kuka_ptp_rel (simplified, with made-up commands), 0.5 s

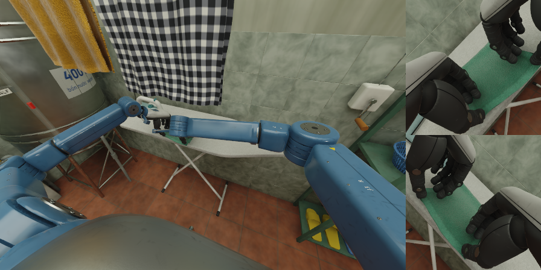R joints 82 -8 -96 89 -146 79 -93, 657 358 909, 18 6 -98, 93 31 19, 22, tips 21 45 177, 30 88 178, 6 88 178, -18 88 173, -39 92 155. L joints 7 69 -4 111 70 -58 2, 674 502 905, 9 -3 -100, -94 33 -10, 23, tips 21 -45 177, 30 -89 178, 6 -89 178, -18 -90 173, -40 -92 155. Torso joints 338. Camera 135 37 1460, 70 28 -65, 37 -93 0

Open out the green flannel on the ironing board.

R: PTP_REL {A1 -0.31, A2 -0.02, A3 -0.38, A4 -0.31, A5 -0.29, A6 -0.40, A7 0.13}
R: GRIP(21.6)
R: SET_thumb({thumb_x -0.1, thumb_y 1.0, thumb_z 0.6})
R: SET_index({index_x 0.0, index_y -1.4, index_z -0.2})
R: SET_middle({middle_x 0.0, middle_y -1.0, middle_z 0.0})
R: SET_ring({ring_x 0.0, ring_y -1.0, ring_z 0.0})
R: SET_little({little_x 0.0, little_y -1.0, little_z 0.0})
L: PTP_REL {A1 0.11, A2 -0.12, A3 -0.15, A4 -0.18, A5 -0.03, A6 0.03, A7 -0.14}
L: GRIP(23.7)
L: SET_thumb({thumb_x -0.5, thumb_y 0.0, thumb_z -0.6})
L: SET_index({index_x 0.0, index_y 1.0, index_z 0.0})
L: SET_middle({middle_x -1.0, middle_y 0.0, middle_z -1.0})
L: SET_ring({ring_x 0.0, ring_y 1.0, ring_z 0.0})
L: SET_little({little_x 0.0, little_y 1.0, little_z 0.0})
